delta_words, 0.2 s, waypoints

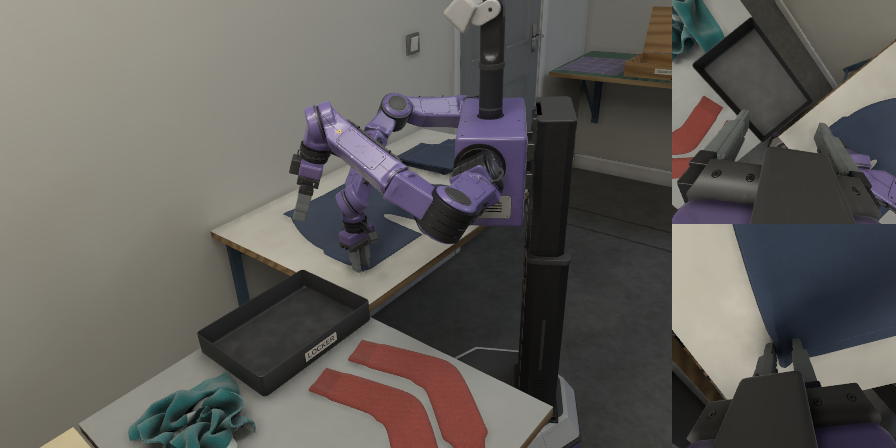R -15 886 1435, 4 100 4, 76 -5 65, 25. L -135 577 1221, -33 94 8, 6 -7 100, 94. Base. Camera 900, -5 46 89, 100 10 0

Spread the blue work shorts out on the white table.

R right 7 down 2 away 6 tipaway 0 close 17 L right 0 B500500500
